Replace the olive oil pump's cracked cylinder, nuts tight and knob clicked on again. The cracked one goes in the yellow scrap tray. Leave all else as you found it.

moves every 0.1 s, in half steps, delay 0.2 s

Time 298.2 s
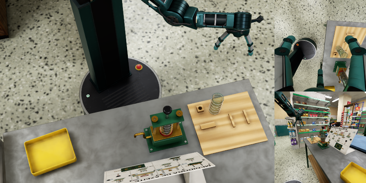C561 R595847504502600501477501403148t500416653i573542653m427542653e531805511

hold
R500494500
R500482500e500482500
R500464500e500464500
R500450500e500454500
R499448501e501456499
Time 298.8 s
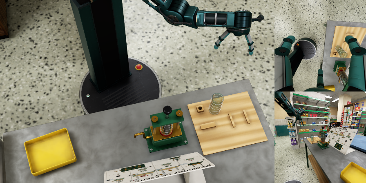C561 R595844504502600501477501403148t500416653i573542653m427542653e531804511

R500452500e500458500
R500458500e500458500
R500462500e500458500
R500470500e497460500
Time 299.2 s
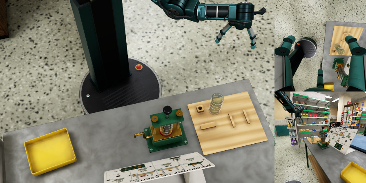C561 R595833504502600501477501403148t500416653i573542653m427542653e531792511

R500484500e497474500
hold
hold
hold
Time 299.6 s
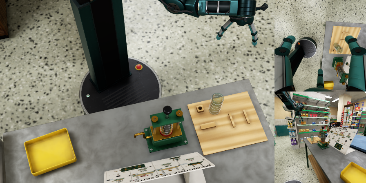C561 R595829504502600501477501403148t500416653i573542653m427542653e531787511

hold
R496490472498508493500t500502500i499499500m501499500
R489482444495516485500t500507502i492495503m508495503
R483476419492522479500t500502500i499499500m501499500
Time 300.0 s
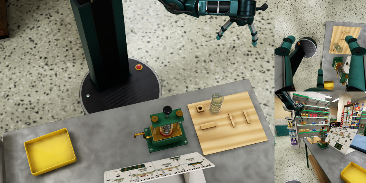C561 R595828502504600500475501403148t500416653i572542653m428542653e530787511

R481472406492526476500t500504501i494497502m506497502
R479470399491528475500t500517503i477487504m523487504
R475470400491530475500t500502499i499499499m501499499
R468470402491530475500t500499498i503502497m497502497
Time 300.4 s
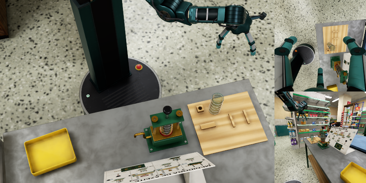C561 R592823483520598493458502409132t500424654i564537655m436537655e522792504

R460468405489528476500t500495497i508505496m492505496
R450466407486528476500t500501499
R441468410486530476500t500506500i498499499m502499499
R433468413488530478500t500506500i497498500m503498500
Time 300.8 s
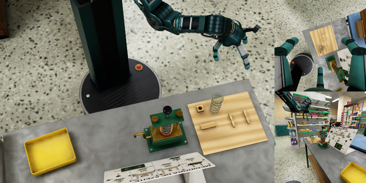C561 R585816463534592480441504420132t500425653i564537653m436537653e512797498

R426470418489530479500t500506500i497498500m503498500
R421474424488532481500t500502500i496498500m504498500
R415476430488532481500t500504500i494497500m506497500
R408478437488530483500t500501500i497498500m503498500
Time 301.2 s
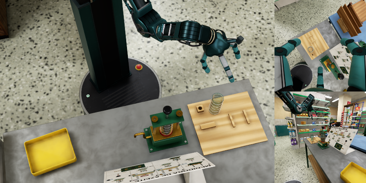C561 R572810447541584466427509432124t500432653i561535653m439535653e503802495

R403482443488530483500t500504500i496498500m504498500
R399486450490532485500t500507500i496498500m504498500
R395492457491532486500t500509500i494497500m506497500
R394496464492532488500t500508500i496498500m504498500
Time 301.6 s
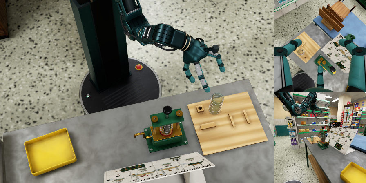C561 R550805432542574448414515452112t500436653i556532653m444532653e488809496

R390500472492532488500t500507500i495497500m505497500
R387504480494532489500t500505500
R388508489495532490500t500505500i494497500m506497500
R389512496497534489500t500505500
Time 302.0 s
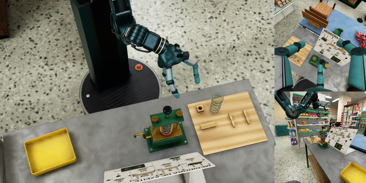C561 R526805425535568436407522471097t500446653i551529653m450529653e476815503

R388516500498534490500t500506500i494497500m506497500
R390518510500534492500t500504500
R390520518500534492500t500505500i494497500m506497500
R393522527501536490500t500505500
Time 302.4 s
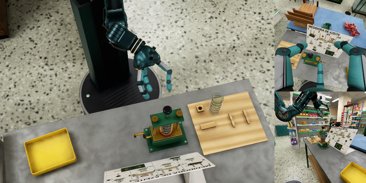C561 R502807425524565428404529494085t500452653i545526653m455526653e468820514

R398522531501536490500t500505500i494497500m506497500
R412520530501532493500t500505500
R427518528501526493500t500505500i496497500m504497500
R448514520501520496500i495497500m505497500
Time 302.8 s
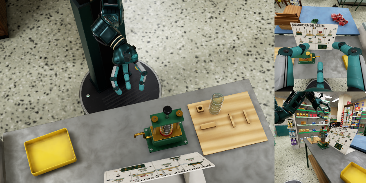C561 R483811430512564424408535515074t500457653i540523653m460523653e465822525

R464510513501514496500m505497500
R480504506t500509498i489494497m511493497
Rt500515496i482489494m518489494
Rt500499500i500500501m499500500
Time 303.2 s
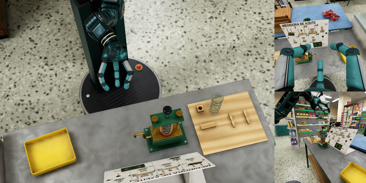C561 R472814433505564424412539527063t500461653i535520653m465520653e465823534

Ri506503502
hold
hold
B500500501
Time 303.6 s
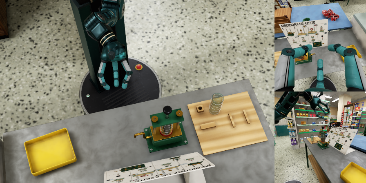C561 R472814433505564424412539527055t500464652i531518652m469518652e465823534

Rt500499500 B500500505
B500500513
B500500522
R503500500 B500500529
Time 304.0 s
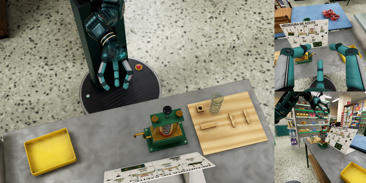C561 R474814434506564424411539525060t500461652i533519652m467519652e465823534

B500500536
B500500543
R501500501 B500500550
B500500556
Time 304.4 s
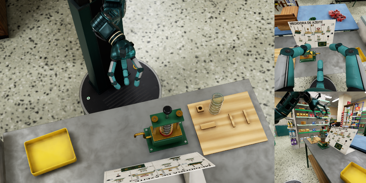C561 R486814436514564425409539516061t500461652i533519652m467519652e467823535

B500500562
B500500567
B500500572
R501500501 B500500576
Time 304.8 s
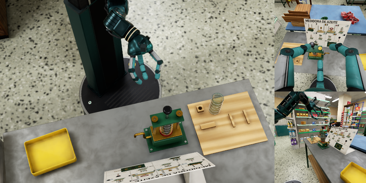C561 R504814442525564428408539502061t500461652i533519652m467519652e470823537

B500500580
B500500583
B500500585
B500500586
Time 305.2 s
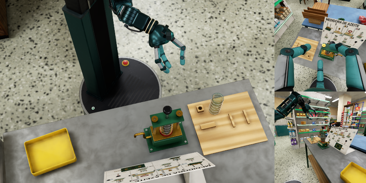C561 R528814456541564435410539482061t500461652i533519652m467519652e473823541

B500500587
B500500587
B500500586
B500500584
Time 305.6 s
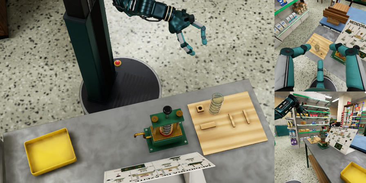C561 R553814481557564449418539457061t500461652i533519652m467519652e477823547

R500500500 B500500583
B500500580
B500500576
B500500572
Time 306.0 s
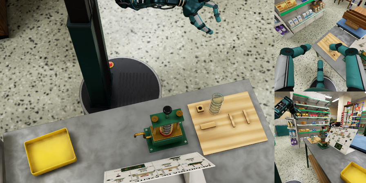C561 R566814503567564462429539441061t500461652i533519652m467519652e478823551

B500500567
B500500562
B500500556
B500500550
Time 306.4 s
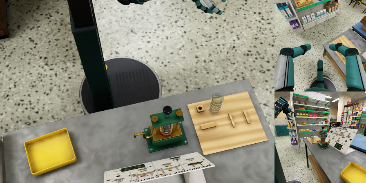C561 R575814530573564478445539426061t500461652i533519652m467519652e478823557

R500500497 B500500542
B500500535
B500500528
B500500521
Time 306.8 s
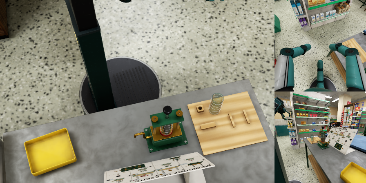C561 R577814545576564488455539420061t500461652i533519652m467519652e478823560

B500500513
R499500499
B501500495
B503500484
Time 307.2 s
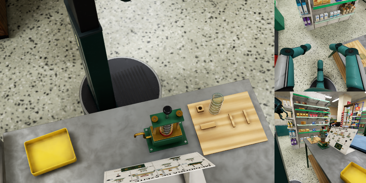C561 R578814551576564491458539418061t500461652i533519652m467519652e477823561

B506500472
R503500497 B508500461
B510500451
R501502499500502500500 B511499442
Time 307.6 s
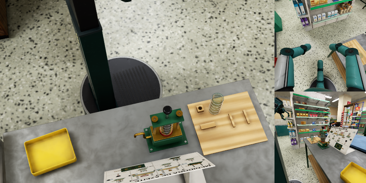C561 R579814543575564486453539421061t500461652i533519652m467519652e480823560

B513499434
R500500500 B515499428
R501498499 B516499424
B516499420
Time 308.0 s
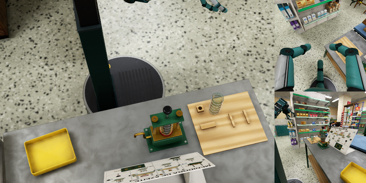C561 R579814521571564472438539432061t500461652i533519652m467519652e485823558

B516499419
R499500499 B517499419
B517499420
B516499423
